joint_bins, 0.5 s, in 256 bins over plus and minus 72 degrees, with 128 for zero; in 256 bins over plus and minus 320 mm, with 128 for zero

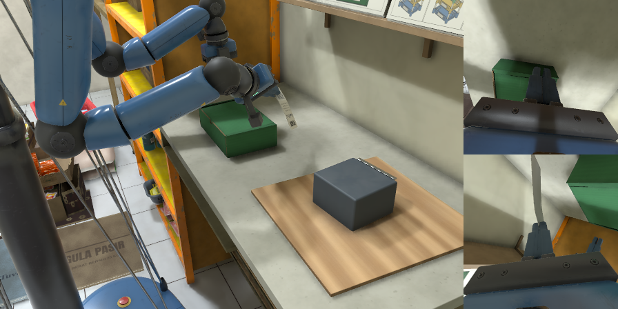R joints 18 -22 129 41 -55 -84, 473 -218 1044, 85 28 -44, -51 63 -59, 0. L joints -20 18 98 0 -112 -85, 520 61 986, 7 -2 -100, 97 -25 7, 5. Torso joints 772. Base. Camera -164 -936 1401, 50 72 -48, 80 -60 -6

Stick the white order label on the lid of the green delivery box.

132 140 106 179 90 77 0 128 128 128 128 128 128 20 128 128 128 128
